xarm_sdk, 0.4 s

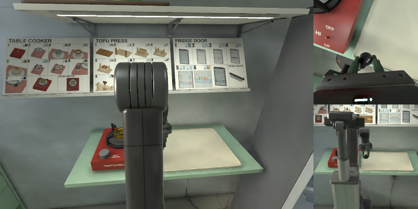R 519 -77 116, 0 -1 -100, 48 -88 1, 39. Base. Head -5 24. Camera -76 -8 618, 91 -8 -41, -9 -100 0
arm.set_servo_cartesian([518.7, -76.9, 116.0, 179.5, 0.1, 28.9])
arm.set_gripper_position(298)
base.move(0.0, 0.0, 0.0)
head.move(-4.9, 24.0)

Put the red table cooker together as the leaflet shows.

arm.set_servo_cartesian([523.4, 20.3, 120.2, 180.0, -0.1, 39.6])
arm.set_gripper_position(1)
base.move(0.0, 0.1, 0.0)
